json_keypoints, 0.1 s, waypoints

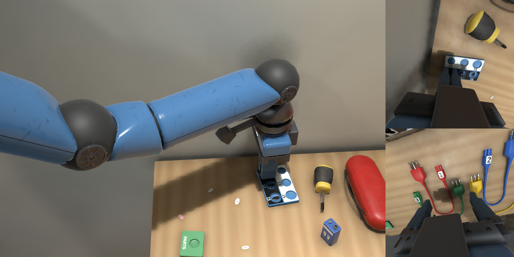R 529 44 64, 0 0 -100, 0 -100 0, 94. L 571 490 19, 0 0 -100, 17 -99 0, 8. Camera 494 -90 737, -8 69 -72, 100 5 -6
{"right": {"points": [529.4, 44.3, 184.5, 529.4, 101.3, 64.4, 529.4, -12.7, 64.5]}, "left": {"points": [570.8, 490.5, 139.4, 573.0, 476.3, 19.4, 568.3, 503.9, 19.4]}}

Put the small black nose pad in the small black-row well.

{"right": {"points": [529.9, 44.7, 184.3, 529.9, 101.7, 64.3, 529.9, -12.3, 64.3]}, "left": {"points": [571.1, 489.7, 144.1, 573.2, 476.0, 24.0, 568.3, 504.6, 24.1]}}
